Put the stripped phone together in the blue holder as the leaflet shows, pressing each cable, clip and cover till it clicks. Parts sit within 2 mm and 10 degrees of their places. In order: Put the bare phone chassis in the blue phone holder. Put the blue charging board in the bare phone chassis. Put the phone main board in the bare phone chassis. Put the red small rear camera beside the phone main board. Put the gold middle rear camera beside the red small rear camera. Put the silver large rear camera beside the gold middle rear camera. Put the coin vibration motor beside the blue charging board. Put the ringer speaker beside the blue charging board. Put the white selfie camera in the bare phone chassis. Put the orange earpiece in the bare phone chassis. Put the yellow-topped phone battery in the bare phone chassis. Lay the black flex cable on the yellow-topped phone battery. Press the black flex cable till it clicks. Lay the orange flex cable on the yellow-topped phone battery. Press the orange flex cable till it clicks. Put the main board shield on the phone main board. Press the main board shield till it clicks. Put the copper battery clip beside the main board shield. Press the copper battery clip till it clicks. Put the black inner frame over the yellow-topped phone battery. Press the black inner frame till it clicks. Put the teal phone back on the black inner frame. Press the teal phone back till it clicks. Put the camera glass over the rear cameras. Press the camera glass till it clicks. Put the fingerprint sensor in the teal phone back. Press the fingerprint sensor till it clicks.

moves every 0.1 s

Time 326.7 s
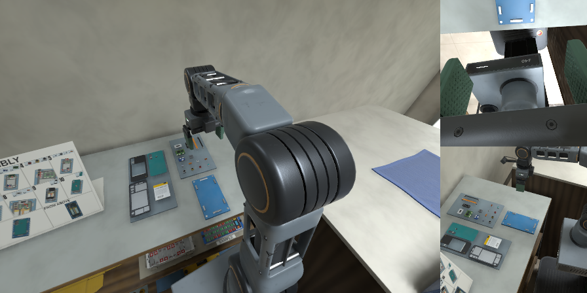C542 R490595364500600499587501549094e522538285 E471542

hold
E510502
E534507
E563513
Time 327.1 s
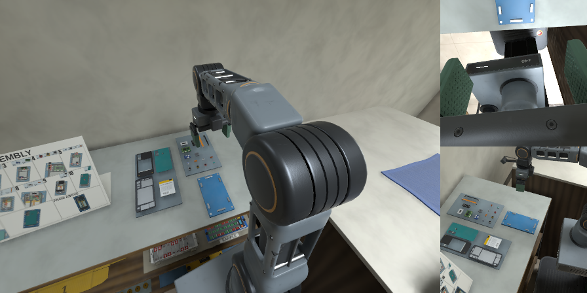C543 R500595364500600499590501543094e525537284 E475543

E583517
E581516
E557511
hold
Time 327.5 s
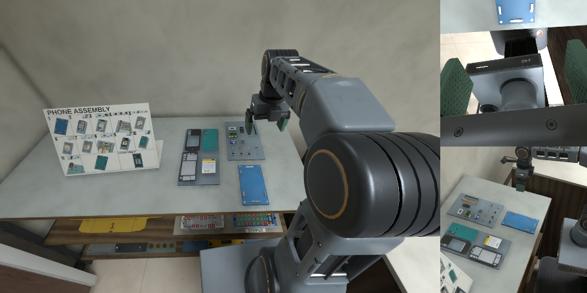C546 R540594360500600499599501513094e540536275 E493547

hold
hold
hold
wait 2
R494499502500500500493
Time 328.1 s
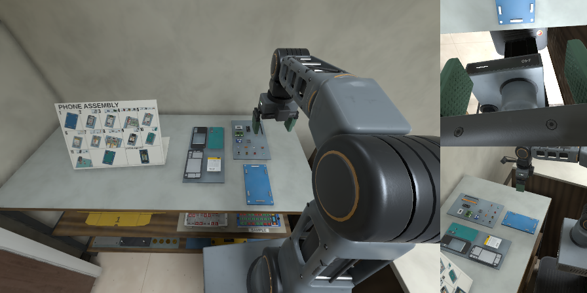C546 R543594359500600499599501511094e541536274 E494547

R486501505
R474511509501501500500
R464522512503502500500
R459530514503502501500
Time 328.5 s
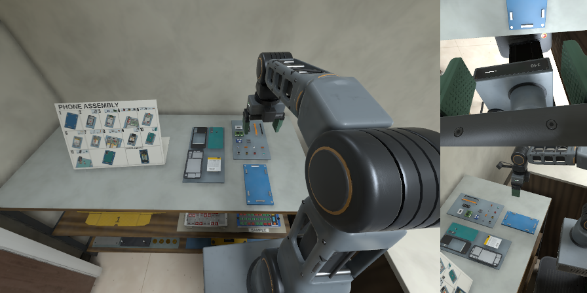C546 R533598362500600501600500510087e540536277 E494547

R458534515503502501500
R459536515503502501500
R459537514504502501500
R460537513504502501500
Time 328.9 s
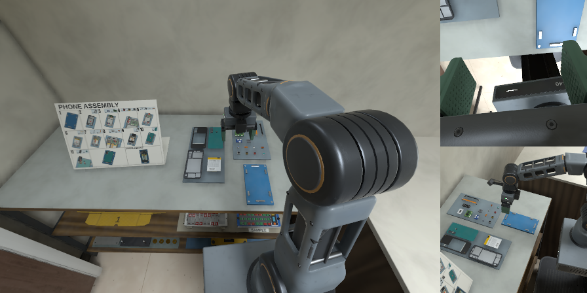C546 R516613368499600505600500507087e536538286 E494547

R460537514504502500500
R461537515504502500500
R461538514504502501500
R461539514503502501500
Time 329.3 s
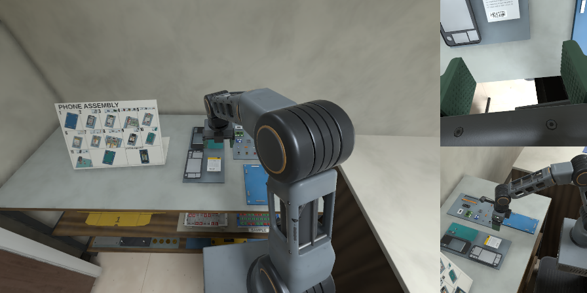C546 R500629374500599510600500504087e529543297 E494547

R461539514503502501500
R462539513503502500500
R464538512504502500500
R468536512
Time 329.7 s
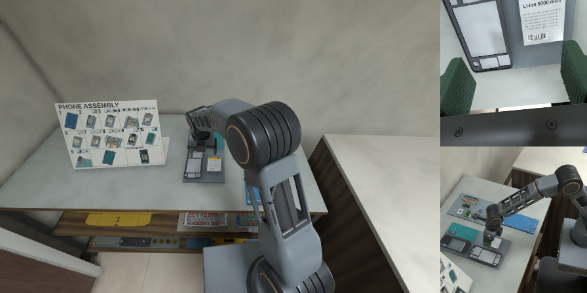C546 R484645379500599514600499501087e518551307 E494547

R473533510503501501500
R480529508
R487523505502501501500
R493517503
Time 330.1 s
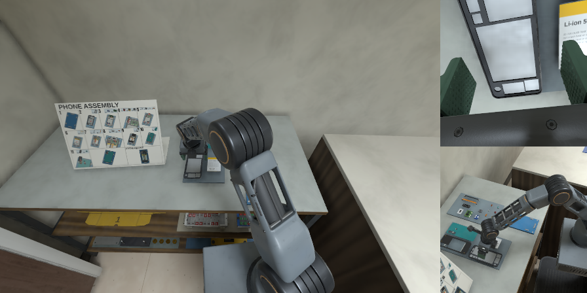C546 R475657382500599517600500499087e511559314 E494547

R498511502
R500505501500500500500
hold
hold
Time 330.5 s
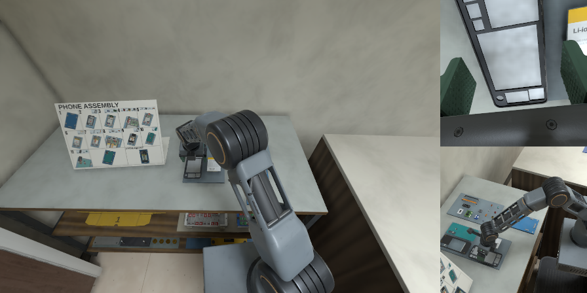C546 R474660382500599517600500499087e510561315 E494547

R498509502
R496517504499500500500
R496518504
R498511502
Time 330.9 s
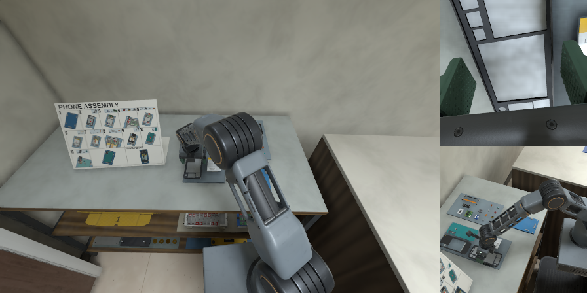C546 R473666384500599516600500499087e509565317 E494547

R500506500
R500503499
R500502500
hold
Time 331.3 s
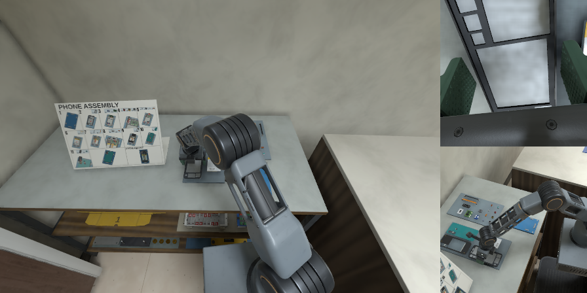C546 R473667384500599516600500499087e508566318 E494547

hold
hold
R500499500500500500488
hold
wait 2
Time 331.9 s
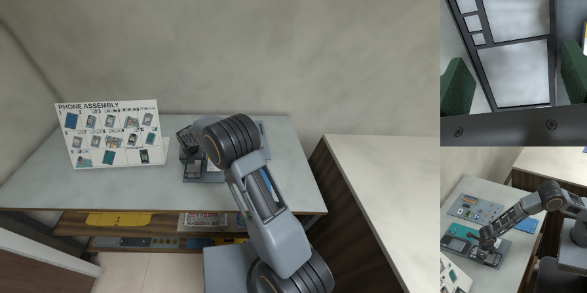C546 R473667384500599516600500499083e508566318 E494547

hold
hold
R501499499
R504493497500500500497
R508485494
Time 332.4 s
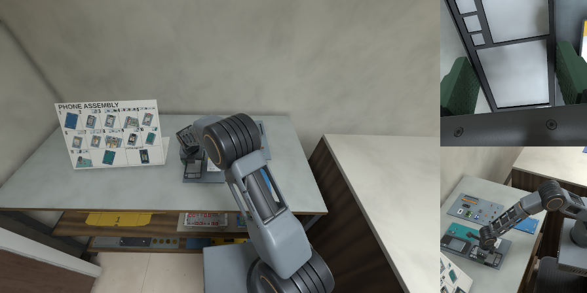C546 R473666383500599516600500499078e509565317 E494547

R520480486500500500497
R533479477500500500497
R541483471500500500497
R545488468500500500497
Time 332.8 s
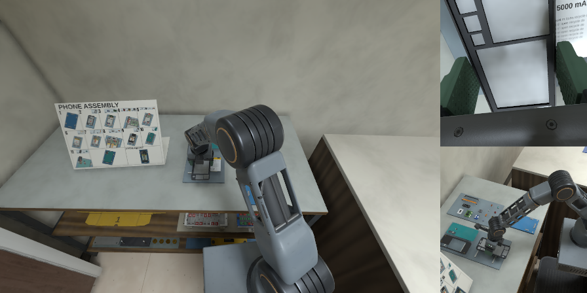C546 R485658375500599517600500499078e516554310 E494547

R546494467500500499497
R547496466500500499497
R547499466500500500497
R547500466499500500497
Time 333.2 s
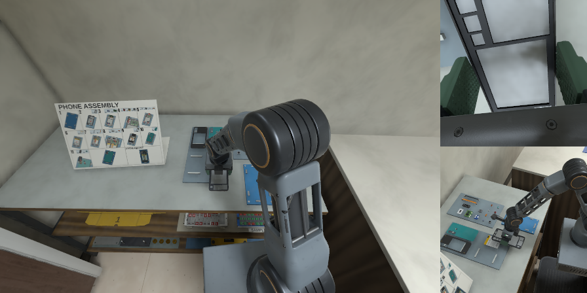C546 R505656361500598517600500499078e527544299 E494547

R546502467499500499497
R545503468500500499497
R541505471500500500497
R536507474500500500497
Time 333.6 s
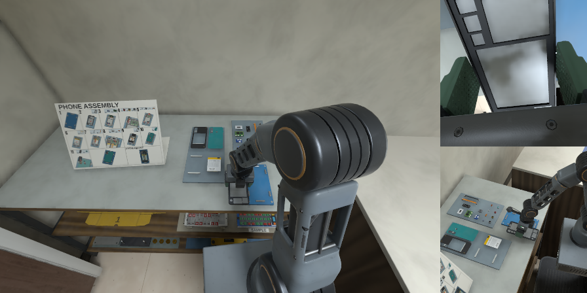C546 R523657348500598517600500499078e535540290 E494547

R528511480500500499497
R519513486500500499497
R511513493499500500497
R504510498
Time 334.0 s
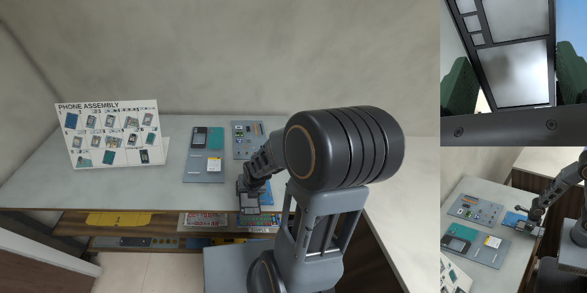C546 R532662341500598517600500499078e538539290 E494547

R501505500
hold
hold
R503500505
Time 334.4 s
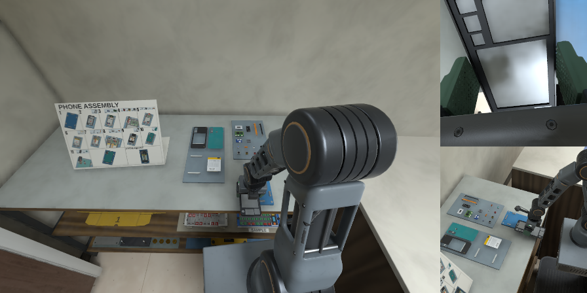C546 R532664341500599517600500499078e537540292 E494547

R507500511
R513500520
R518499527
R519500529
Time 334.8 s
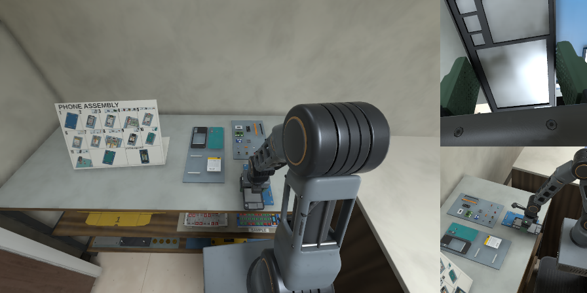C546 R537664349500599517600501499078e539542296 E494547

R518501527500500499500
R515503521
R511504517
R506506510
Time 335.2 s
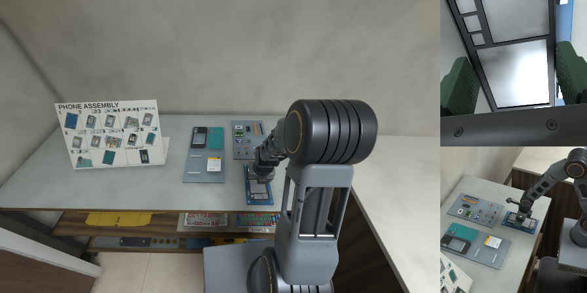C546 R543665358500599517600500499078e542545303 E494547

R502506504
R500505501
R500504500
R500503500
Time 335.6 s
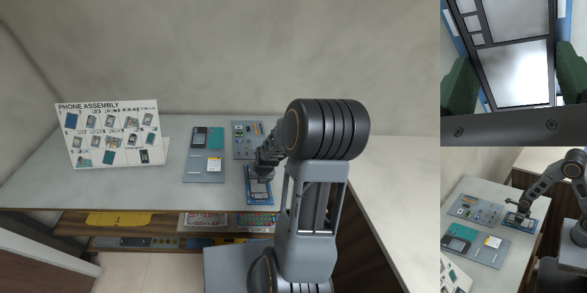C546 R544667359500599517600500499078e542546305 E494547

R500503500500500500510
R500502500500500500507
hold
hold
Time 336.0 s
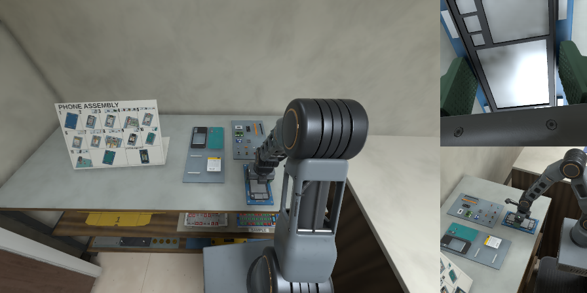C546 R544668359500599517600500499087e542546306 E494547

R500499499
R500497499
R500495500
R500492500
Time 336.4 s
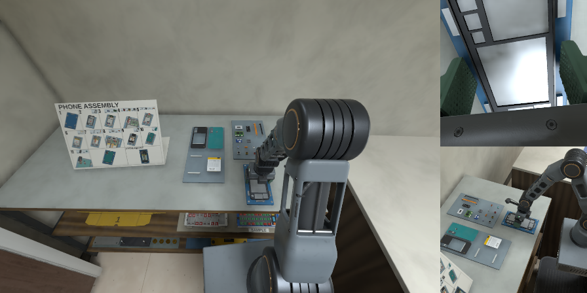C546 R544667359500599517600500499085e542546305 E494547

R500491500
R500494500
hold
hold
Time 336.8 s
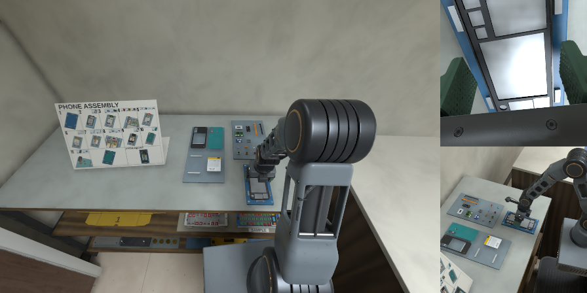C546 R544665359500599517600500499085e542545303 E494547

hold
R499493504500500500460
R497486512500500500460
R493483527500500500460
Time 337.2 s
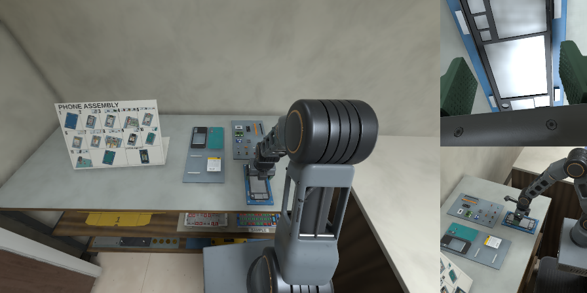C546 R543662361500599517600500499079e542544302 E494547

R489484541501500500462
R487487550
R486489553501500500500
R485492555
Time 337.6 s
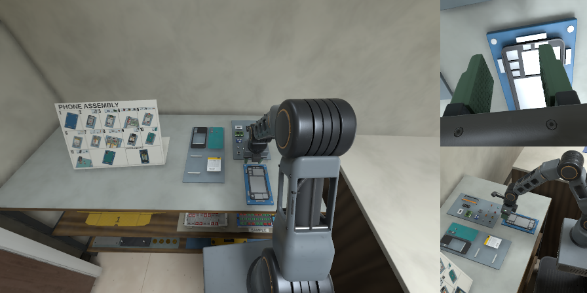C546 R538656381500598518600500499043e539549310 E494547

R485495555502500500500
R485497555
R486499554502500500500
R487502550
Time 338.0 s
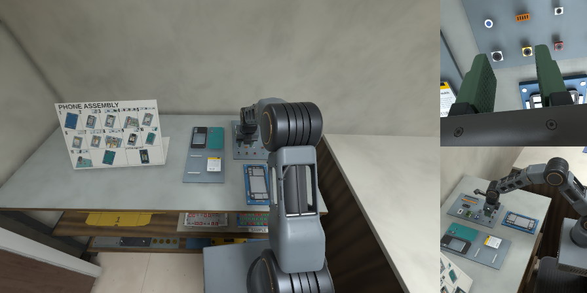C546 R532655404501598519600499499041e537560322 E494547

R488504543
R491508533502500501500
R494512524
R497512513501500500500
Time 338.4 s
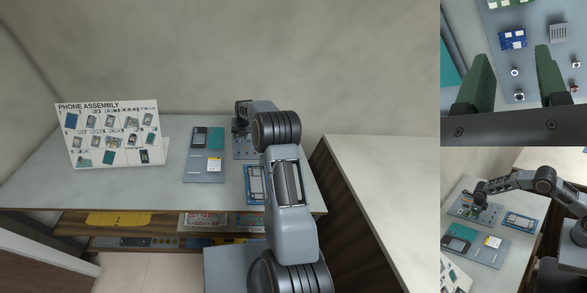C546 R528658418500598521600500499041e535572332 E494547

R499510505
hold
R501502500
hold
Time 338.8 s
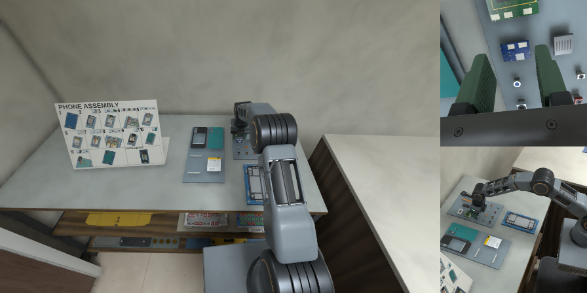C546 R528661419500598521600500499041e534574333 E494547

R500500500
R500501501
R500508507
R501516513499500501500
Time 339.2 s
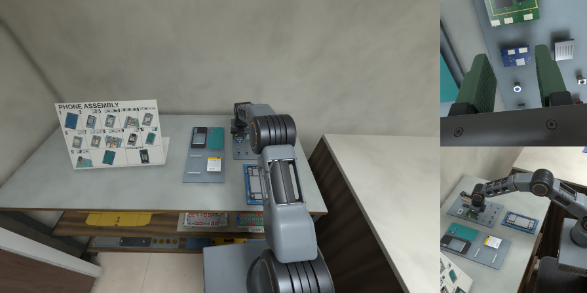C546 R528663421500598521600500499041e534575334 E494547

R501517511
R501511504500500500500
R500505500
R500504500
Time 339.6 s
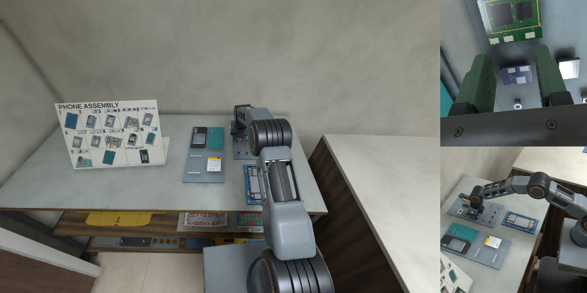C546 R528667423500598520600500499041e534581337 E494547

hold
hold
hold
R500500500500500500488
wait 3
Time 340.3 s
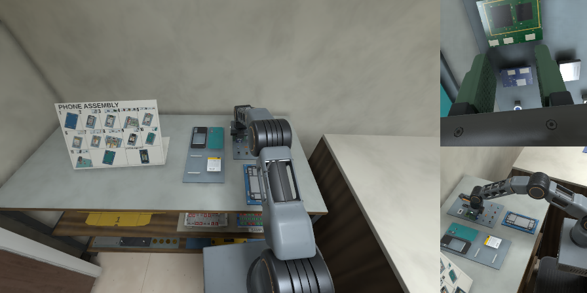C546 R528668423500598520600500499041e534581337 E494547

hold
hold
R500496498
R501489495
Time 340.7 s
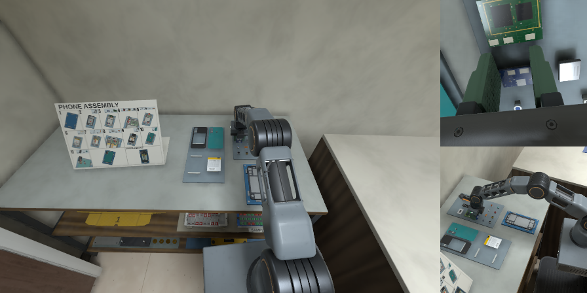C546 R528668423500598520600500499031e534581337 E494547

R503483484499500500497
R506481469
R508483456499500501500
R509487449
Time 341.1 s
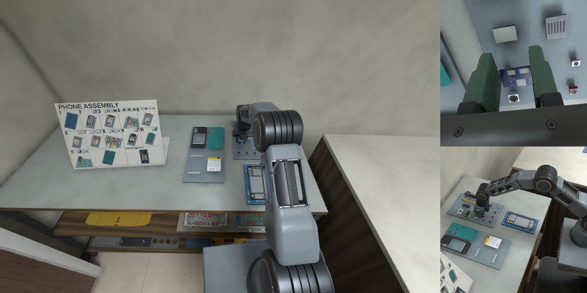C546 R530660412499598519600501499031e536567329 E494547

R510492447499500501500
R510495446498500501500
R510497445
R510499445498500500500
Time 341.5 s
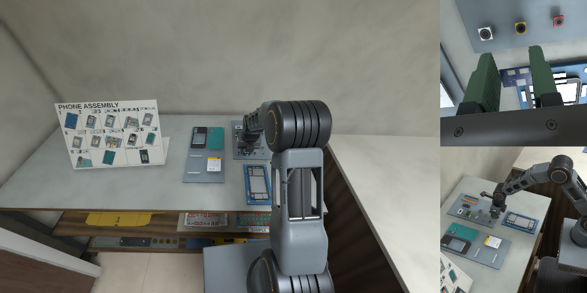C546 R534658389498598518600502499031e538553315 E494547

R510501446498500501500
R510502446498500501500
R510503446
R510505447498500500500
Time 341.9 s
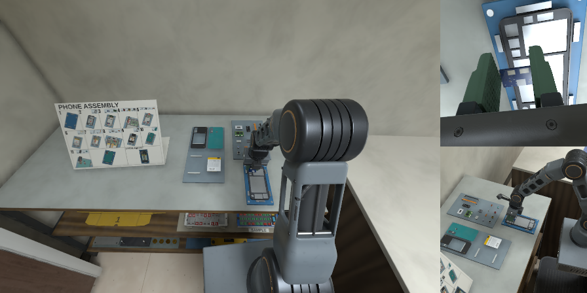C546 R538658366497599517600503499031e540544302 E494547

R509506451
R508507456499500501500
R506510464499500501500
R505513474
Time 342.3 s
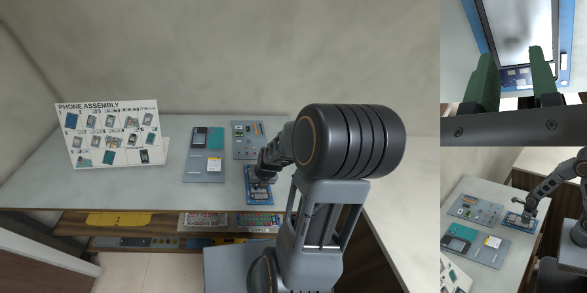C546 R542661348496599515600504499031e542540294 E494547

R503513484
R502511492
R501507498
hold
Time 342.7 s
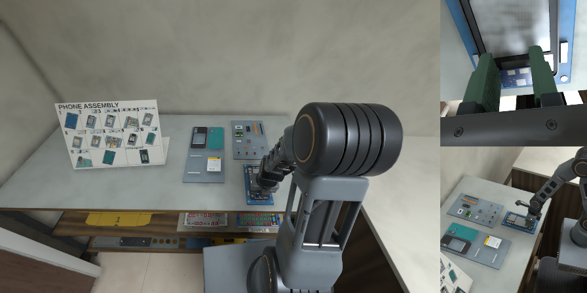C546 R542665343496599515600504499031e542541295 E494547

hold
hold
R499502500498500500500
R499504500497500500500
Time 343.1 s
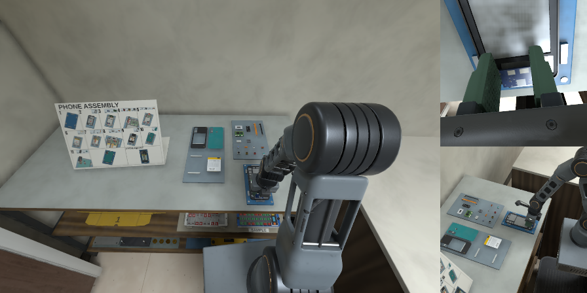C546 R542666343496599514600504499031e542541296 E494547

R500505501
R500504501499500500500
hold
hold
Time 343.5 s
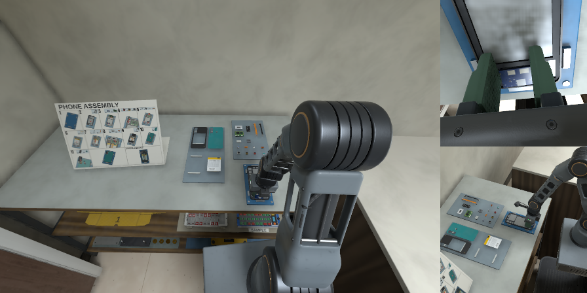C546 R542667344496599511600504499031e542542298 E494547

R501500501
R502500501
hold
R500500500500500500504
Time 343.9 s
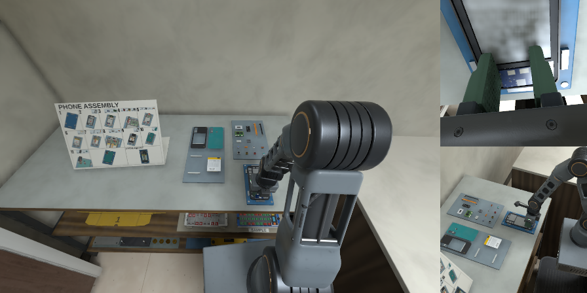C546 R543667344496599512600504499031e542543298 E494547

hold
hold
R500498500
R500496500
R500494500
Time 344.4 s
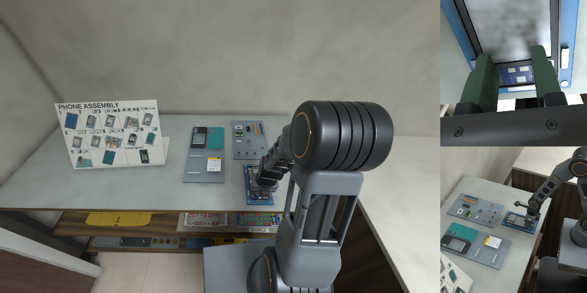C546 R543667344496599512600504499035e542542297 E494547

R500493500
R501495500
hold
R500500500
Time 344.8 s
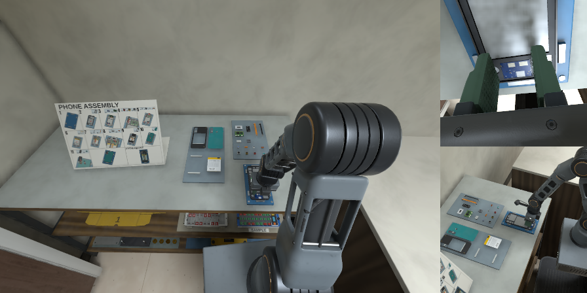C546 R543665344496599512600504499035e542541295 E494547

hold
R500499501500500500522
R499495505
R498490512
R496488527501500500500
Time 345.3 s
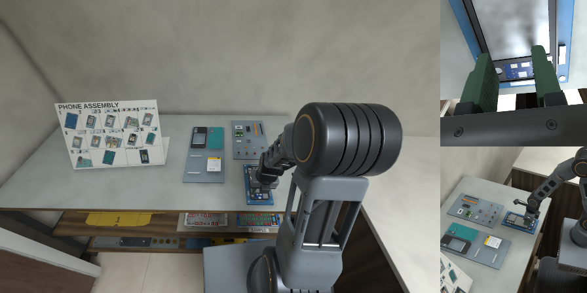C546 R542663346496599512600504499035e542541295 E494547

R494489541
R493492550501500499500
R492494554502500499500
R492496554
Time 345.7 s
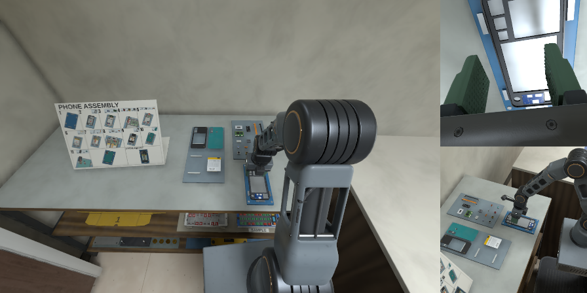C546 R540659366497599513600503499057e541545303 E494547

R492498554502500500500
R492499554502500499500
R493500554502500499500
R493501554502500499500
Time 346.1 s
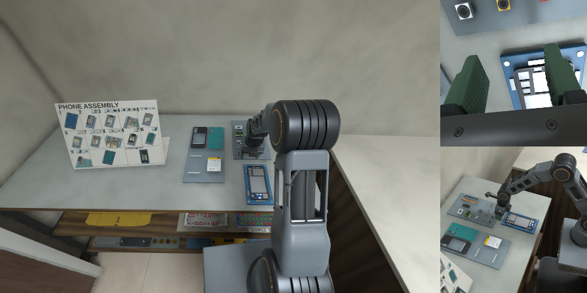C546 R536659388498599515600502499057e539554316 E494547

R492502555
R492502554502500500500
R492503554503500500500
R493504553
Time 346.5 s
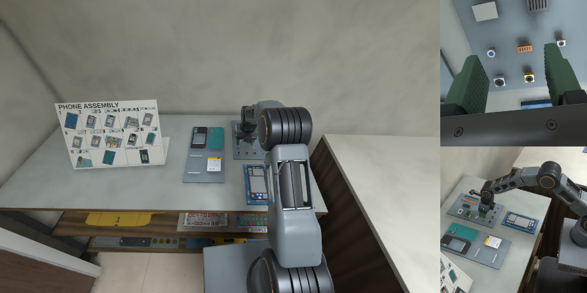C546 R533660411499598517600501499057e537567329 E494547

R493505552502500499500
R493507548502500499500
R494508541
R496511531
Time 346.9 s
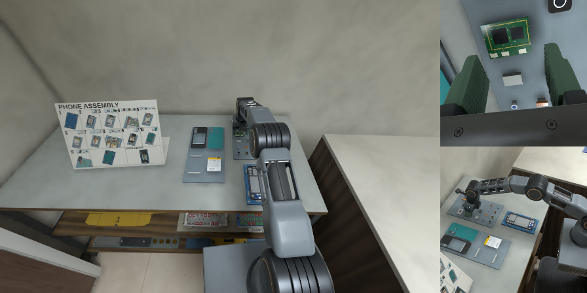C546 R530663431500598519600500499057e536589340 E494547

R497512522
R498511512502500500500
R499509506
hold
